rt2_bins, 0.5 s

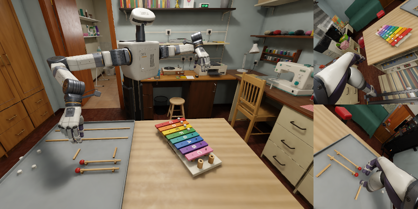R 388 -627 127, 1 0 -100, 79 -61 1, 23, tips 15 28 125, 23 66 125, 6 65 126, -10 40 66, -22 39 59. L 450 201 309, 0 0 -100, -88 48 0, 96, tips 15 12 123, 21 -106 124, 4 -106 125, -13 -107 122, -28 -104 102. Base. Camera 974 -717 533, -65 62 -45, 69 72 -1

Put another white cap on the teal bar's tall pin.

0 81 41 122 128 128 86 193 128 128 128 128 128 128 128 128 128 128 128 128 128 128 128 128 128 128 128 128 128 0 128 128 128 128 128 128 128 128 128 128 128 128 128 128 128 128 128 128
